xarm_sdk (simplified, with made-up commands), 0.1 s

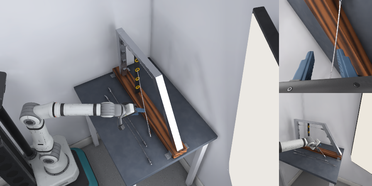R 585 -173 147, 79 0 -61, -54 45 -71, 40. Base. Camera 194 -910 1322, 30 56 -77, 88 -48 -1
arm.set_servo_cartesian([585.3, -172.5, 146.8, -130.7, 21.0, -107.4])
arm.set_gripper_position(313)
base.move(0.0, 0.0, 0.0)

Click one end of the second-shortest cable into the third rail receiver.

arm.set_servo_cartesian([573.3, -214.9, 120.3, -136.4, 24.2, -112.6])
